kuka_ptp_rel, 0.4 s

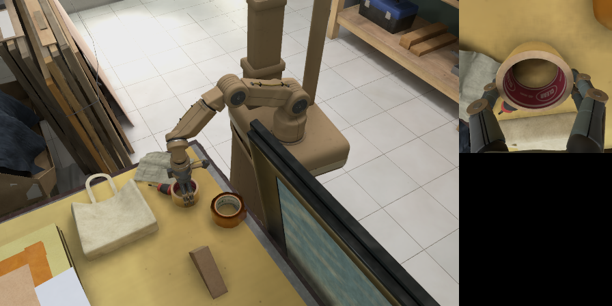R joints 86 56 75 -15 57 -99, 87 -386 37, 0 -1 -100, 100 -2 0, 86, tips 0 -52 123, 10 49 123, -10 48 124. Torso joints 415. Camera 892 -524 1066, -64 24 -73, 37 93 -2

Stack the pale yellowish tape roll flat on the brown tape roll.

PTP_REL {A1 -0.02, A2 -0.61, A3 0.20, A4 -0.13, A5 0.49, A6 0.10}
GRIP(70.5)
SET_thumb({thumb_x 0.0, thumb_y 3.0, thumb_z -1.1})
SET_index({index_x 0.0, index_y -3.1, index_z -1.5})
SET_middle({middle_x 0.0, middle_y -3.2, middle_z -1.6})
